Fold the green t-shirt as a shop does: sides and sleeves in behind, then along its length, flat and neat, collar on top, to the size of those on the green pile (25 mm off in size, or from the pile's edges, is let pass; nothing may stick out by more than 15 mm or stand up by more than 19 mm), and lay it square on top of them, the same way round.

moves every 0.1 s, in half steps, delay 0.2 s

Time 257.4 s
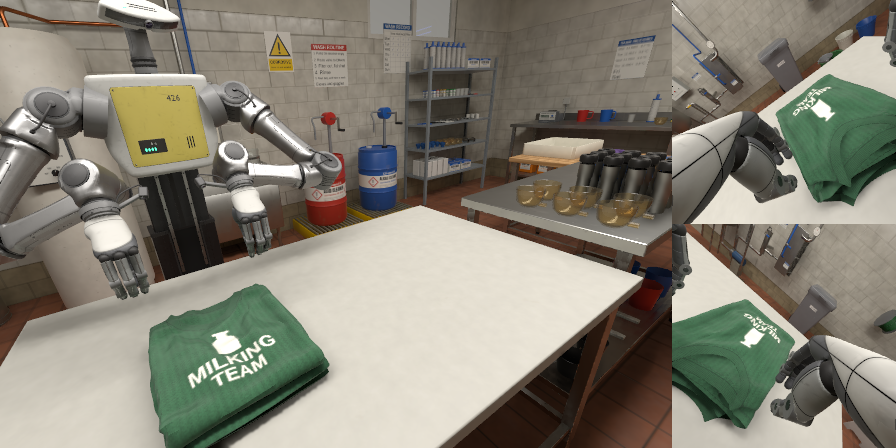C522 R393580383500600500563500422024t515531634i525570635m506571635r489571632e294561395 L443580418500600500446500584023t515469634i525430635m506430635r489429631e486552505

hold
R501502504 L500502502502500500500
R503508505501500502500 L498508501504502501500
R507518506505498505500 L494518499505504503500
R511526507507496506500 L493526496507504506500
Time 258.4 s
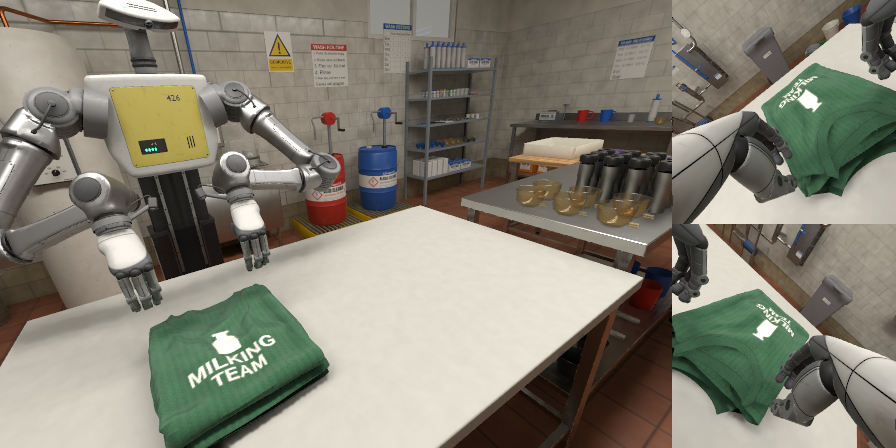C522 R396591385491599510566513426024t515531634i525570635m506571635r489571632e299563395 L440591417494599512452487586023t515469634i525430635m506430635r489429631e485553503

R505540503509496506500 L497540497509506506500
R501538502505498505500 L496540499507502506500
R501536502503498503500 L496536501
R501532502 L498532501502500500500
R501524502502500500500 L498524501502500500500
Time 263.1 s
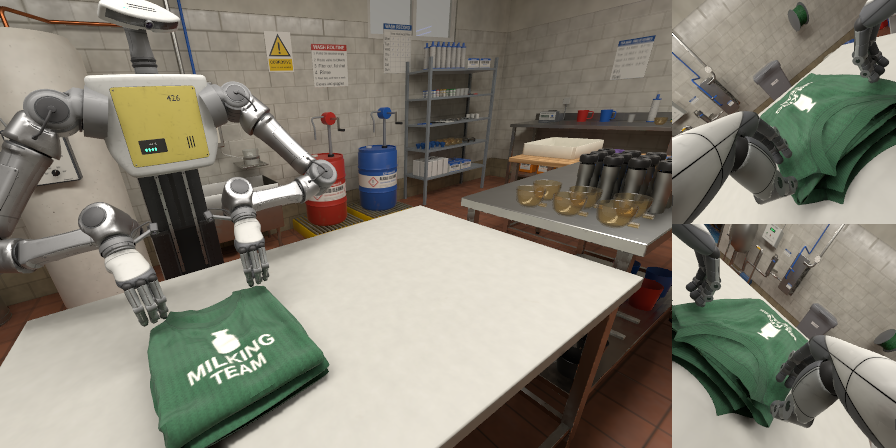C522 R394600387511599489570484430027t515529634i525572635m506572635r489573632e283569409 L440600418507599486458515590027t515471634i525428635m506428635r489427631e481561517

hold
R499502504 L500502502
R499508504 L500508502
R497516505499500498500 L499516504498500500500
R497520505 L497520503496500499500e496504507
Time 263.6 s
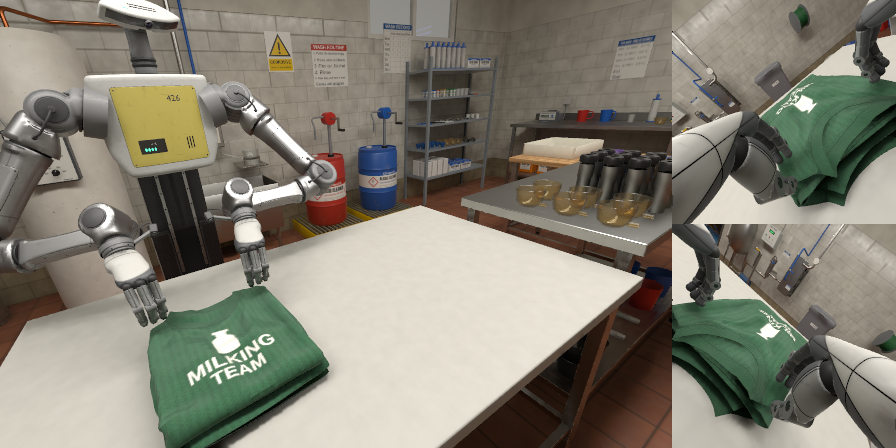C522 R394601387511599489570484430027t515529634i525572635m506572635r489573632e283569410 L440601417507599486458516590027t515471634i525428635m506428635r489427631e481561517

R496522507497500497500 L497522505496500499500
R497520505e494502509 L499522506496500499500
R497518503 L499518504
R498512501499500498500t500502500i500498500m500498500r500498500 L500510502498500500500t500499500i500502500m500501500r500501500
R498506501495500495500t500505499m500499500r500495500 L500504500495500497500t500497500r500505500
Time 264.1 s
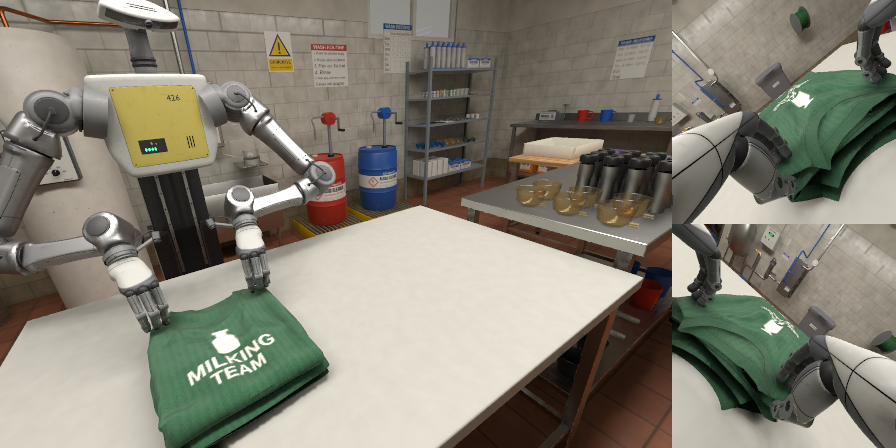C522 R393606388513598487569482430027t515529634i525572635m506572635r489573632e281570413 L440606418508598483459518589027t515471634i525428635m506428635r489427631e480563520

R500500502494500492500t500502500r500498500 L498502500491500496500t501492498i499504499m500502499r500506500
R500498500492500492500r500497500 L498500501489500495500t501485496i499507498m500504499r500505500
R500498500490500491500t500506499i500496499m500498500r500496500 L500500502489500495500t501485496i499508498m500504499r500503500
R502500500490500491500t501513497i499492498m500496499r500495500 L502500500489500495500t500490497
R502500500492500492500t501516495i499490497m500494498 L500500500489500495500t499494498i500504499m500503499r500502500
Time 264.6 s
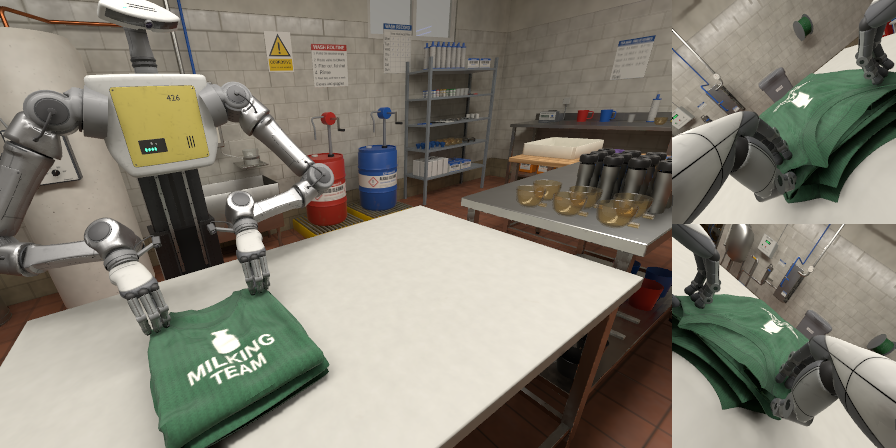C522 R394607387518597482568474431023t515531634i525570635m506571635r489569632e279571417 L440607417511597477459526588011t517460632i524434634m506431634r489433631e478565522

R500500502492500492500t501512496r500497500 L500500500489500495500t499496499i500503499r500502500
R500498502492500492500t500507497i500496499m500497499 L500498500489500495500t499497500m500502500r500502500
R500498500492500492500t499504499m500498500 L502498500489500493500t499497499i500503499m500502500r500502500
R500498500492500492500t499504499r500499500 L500498500489500493500t499496499i500504499m500502500e499502506
R500498500490500491500t499505499i499496499m500498500r500498500 L500498500489500495500t499496499m500502500r500502500
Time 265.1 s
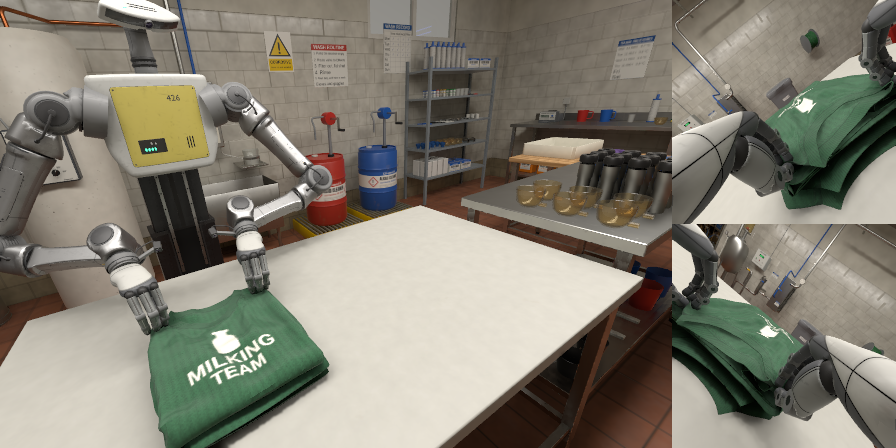C522 R394607387525593475566464434001t518546630i524561633m506565633r489564632e277573423 L441607416515593467460536585001t518453630i524437633m506435633r489436631e476567525

R502498500492500492500t499505499i499495499m500498500 L500498500489500495500t499496499i499505499
R501500502495500495500t499505498m500498500r500498500 Lt499495499m500502500r500502500
R500500502t500506498i499494499m500498500r500498500 Lt499495499i499506499
Rt500507498m500498500 Lt499494498m500502500r500502500
Rt500507498i499493498r500498499 Lt500494498i499507498m500502500
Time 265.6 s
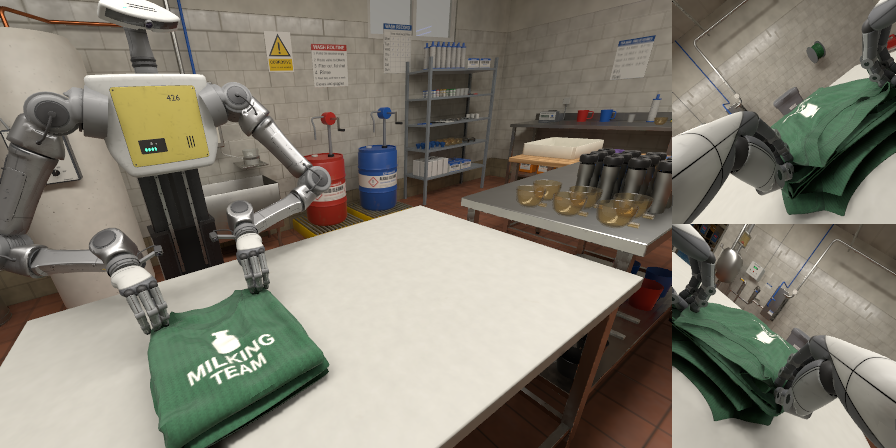C522 R395607387530590469564456436000t518546631i524561634m506562634r489561632e276574427 L441607416519590460462544582000t518453631i524438634m506437634r489439631e475568527

Rt500508497m500497499 Lt500493498i499507498m500503500r500502500
Rt500508497i499492497r500498500 Lt500493497
Rt500509497m500497499 Lt500492497i499508497r500502500
Rt500509497 Lt500492497m500503499
Rt500509497 Lt500492497
Rt500509496 Lt500492497
Rt500509496m500497499r500499500 Lt500491497
Rt500509496 Lt500491497
Rt500509497 Lt500491497
Rt500509497 Lt500491497
Rt500509497 Lt500491497i499509498r500501500
Rt500509496i499491497 Lt500491497
Rt500509496m500497499 L499498504t500491497i499510497m500504499
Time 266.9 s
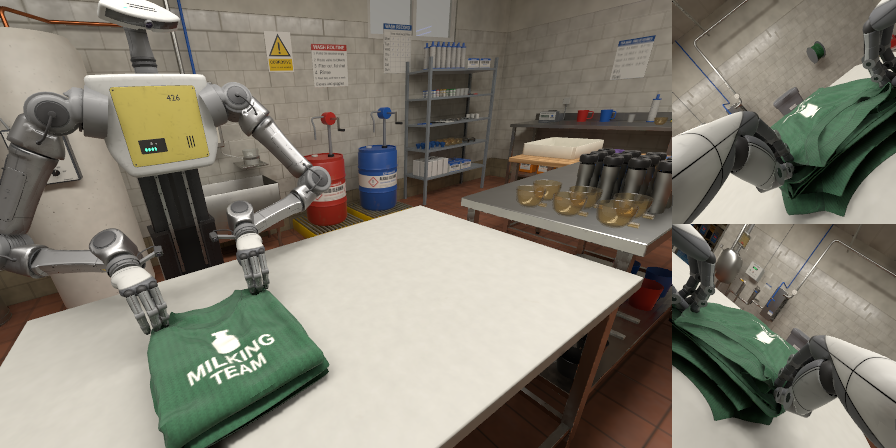C522 R395607386530590469564456436000t518547632i524561635m506561634r489557632e276574427 L441607416518590461462544582000t518452632i524438635m506439635r489442631e475568527

R497498503499500498500t500509496 L499498504498500500500t500490496r500501500
R497496505497500495500t500510496e495500505 L497498505494500499500t500489496
R494496509493500494500t500510496 L496498509491500496500t501489495i498510496m500504498r500501500
R491496510492500492500t500510496 L493498513489500495500t501489495
R491498510490500489500t500510496 L492498515489500495500t501489495
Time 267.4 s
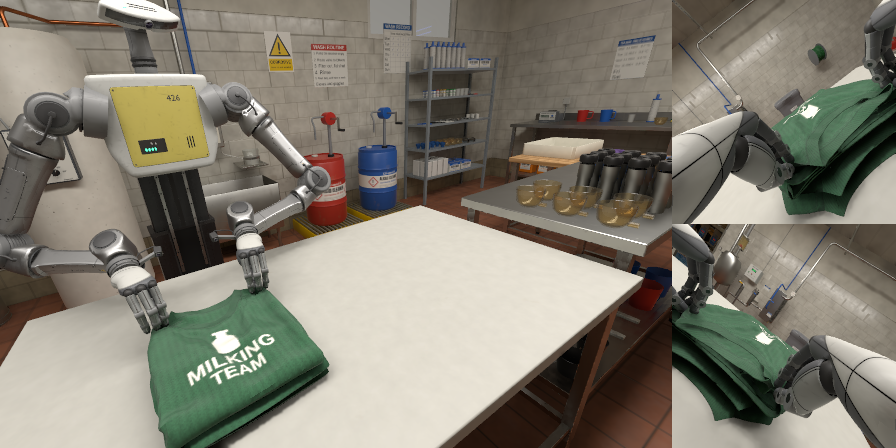C522 R394607387533588466562452438000t518546632i524560635m506560634r489557632e274575429 L440607417520588457463548580000t518453632i524439635m507440635r489444631e475568528

R491500510490500489500t500510496 L492498515489500495500t501489496
R491498510490500491500t500510496 L492498515489500493500t501489496
R491498510492500492500t500510496 L493498513489500495500t501489496
R492500508493500494500t500510496 L494498509491500496500t501489496
Rt500510496 L496498507t501489496
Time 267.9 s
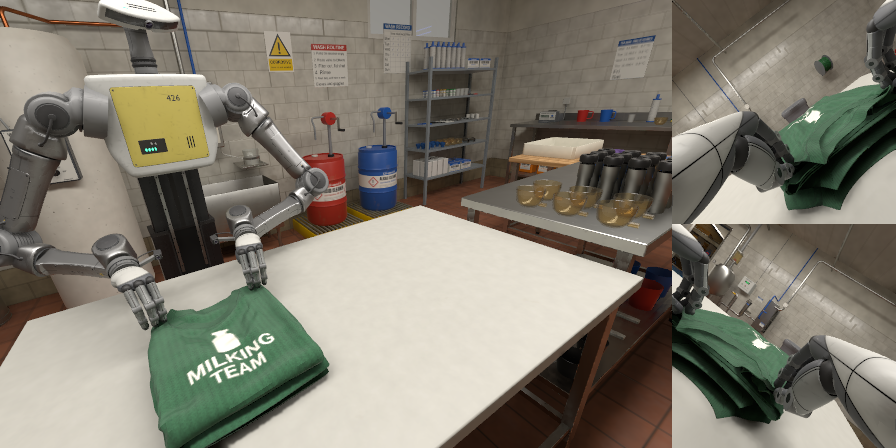C522 R392606389540582460558443442000t518546632i524560635m506561634r489557632e271576438 L439606420524583449465556575000t518453632i524439635m507440635r489444631e472570533

R499498504499500498500t500510496 L499500504498500500500t501489496
Rt500510496 Lt501489496
Rt500510496 Lt501489496
Rt500510496 Lt501489496
Rt500510496 Lt501489496
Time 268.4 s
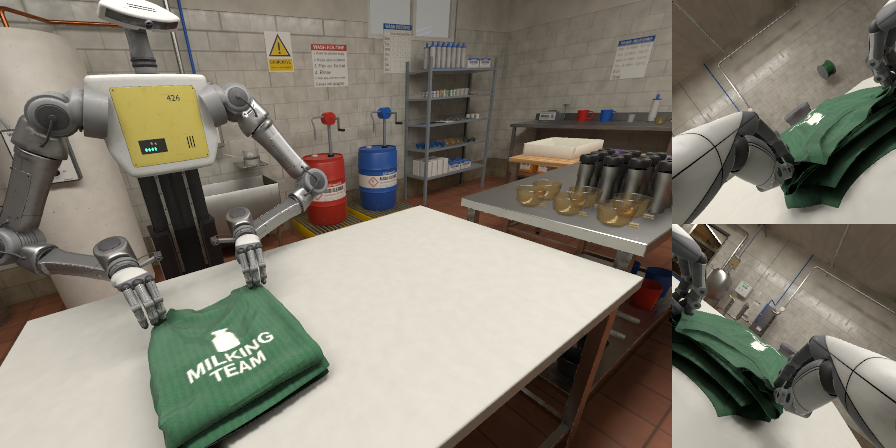C522 R392606390541581458557441443000t518546632i524560635m506561634r489557632e271576440 L439606420525581447466558573000t518453632i524439635m507440635r489445631e472571534

Rt500510496 Lt500489496
Rt500510496 Lt500489496
Rt500510496 Lt500489496
Rt500510496 Lt500489496
Rt500510496 Lt500489495
Rt500510496 Lt500489495r500501500
Rt500510496 Lt500489495
Rt500510496 Lt501489496
Rt500510496 Lt501489496
Rt500510496 Lt501489496
Rt500510496 Lt500489496
R497500503t500507498i499494498m500498499r500501500 L497498503t500493497i499508497m499502499r500498500
R495500505t499499500i500498499m500501500r500504500 L496500507t499500500i500504499m500501500r500496500
R494502507t498490502i500505501m500506501r500509500 L496502507t498510502i500497500m500495501r500491500
Rt498492502i501503501m500502501r500505500 L496502507t499508502i500499500m500498501r500494500
R497502505t498491502i501506501m500504501r500506500 Lt498510501i500495500m500495500r500494500
R497502505t499493501i500505500m500504500r500505500 L499502506t499508500i500494500m500494500r500493500
R494500507t499495500 L498502508e504496499
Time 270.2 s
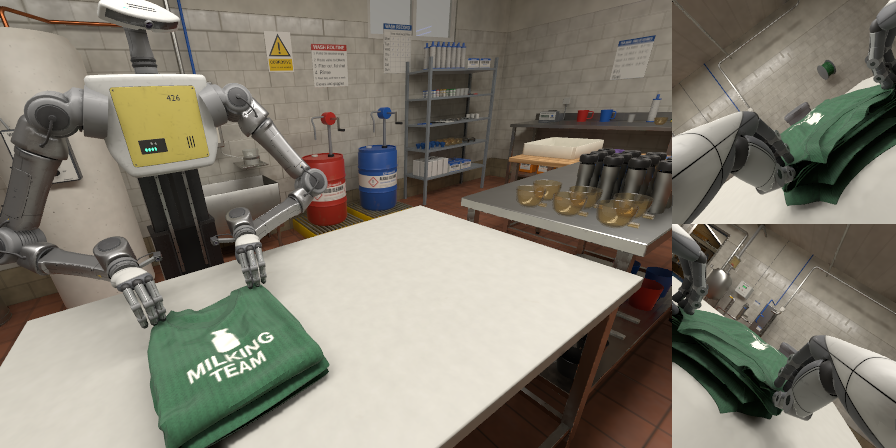C522 R391607390541581458557441443009t517538634i525564636m507564635r489564631e270576441 L438607421525581447466559573007t517461634i525437635m506437636r489437631e471571535

R492498508 L495500511
R489500512i500501500m500501500 L492498515
R486500515 L492500519
R483500519e484492508 L491500522
R481500520 L488498524
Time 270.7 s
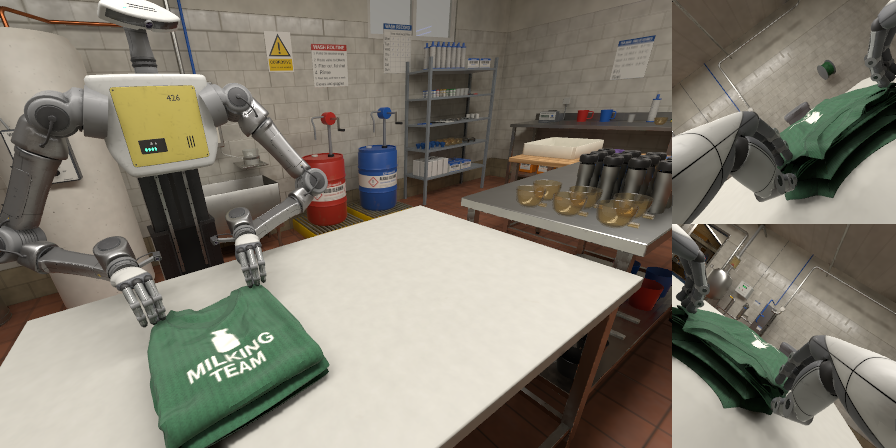C522 R389607392541581458557441443020t516533634i525568635m507568635r489569632e268576444 L437607424525581447466558573020t516467634i525431635m507431635r489430631e471571537

R481496518 L488496524
R481494518 L490496524
R483492519 L490494524
R486488517t500499500i500501500m500501500r500501500 L491488521t500502500i500498500m500499500r500499500
R489478512505502505500t500498500i500502500m500502500r500502500 L492478515505498503500m500498500r500498500e504498501
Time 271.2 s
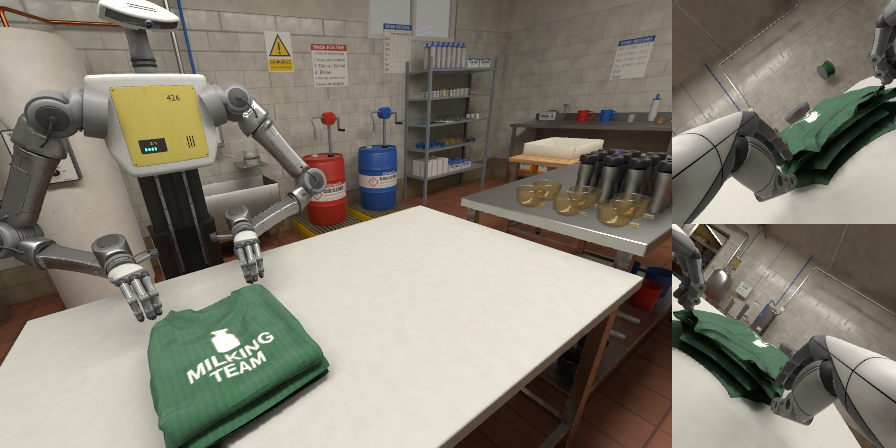C522 R385607397541581458557441443020t516533634i525568635m507569635r489569632e263573447 L434607430525581447466559573020t516467634i525431635m507431635r489430631e470571541

R494468507512504511500 L494468509515496508500
R499460504517504516500 L497460503521494509500
R501458502518504519500 L498456500522494509500
R505454497518504519500e529502439 L503452495522494509500e507498461
R506450491519506517500e540504433 L509450490522494511500e511494451
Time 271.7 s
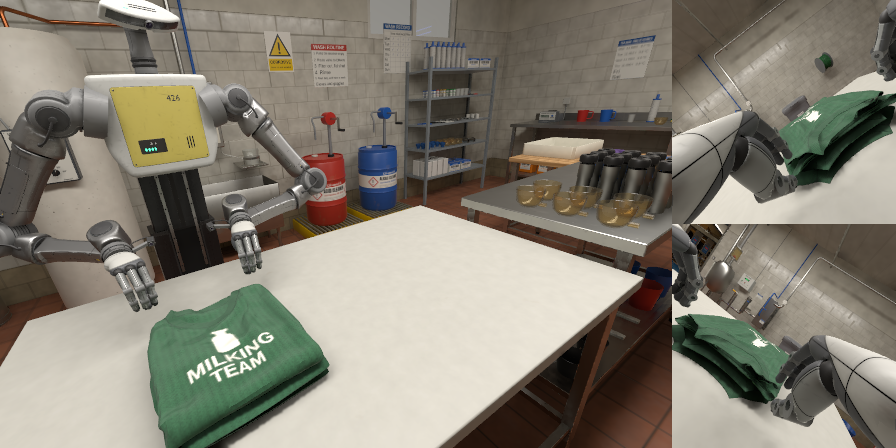C522 R383600399533588465560452436023t515531634i525570635m507570635r489571632e264572440 L433600432521588457460548578024t515469634i525429635m507429636r489429631e470571539

R510450482519506517500 L516450485522494511500e513492445
R514450477517506516500 L519450480522494511500e514490442
R517452473517504516500 L522452476522494511500e515486438
R517454473519504517500 L522454476520494511500e515484438
R517458471519506517500 L522458476520494511500
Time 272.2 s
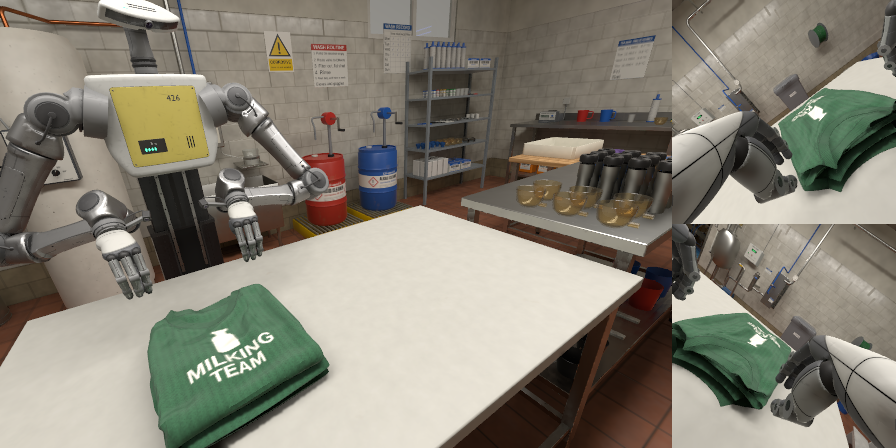C522 R385588395518596479563472427024t515531634i525570635m507571635r489571632e277573423 L436588429513596476452527584024t515469634i525429635m507429636r489429631e474569525

R520460468519506517500 L522460474520494511500
R520464466519504515500 L523464472520494511500
R521466464519504515500 L523468472520494513500
R521470464517506514500 L523470472522494513500
R520472466517506514500 L520474474520494513500
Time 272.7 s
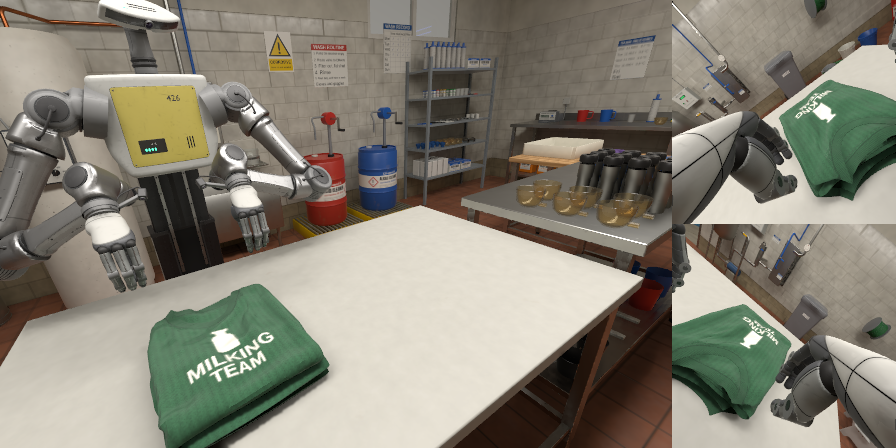C522 R390578386502600498562497421024t515531634i525570635m507571635r489571632e296571406 L443578422501600497446503584024t515469634i525429635m507429636r489429631e477564510

R520476468519506515500 L520478476520494513500e507474450
R519480472519504515500e549468450 L518480477520494513500e514466456
R513486480512502509500e528470461 L513484487513496507500e515470471
Re508484481
R497496503500502500500 L499496504500500500500
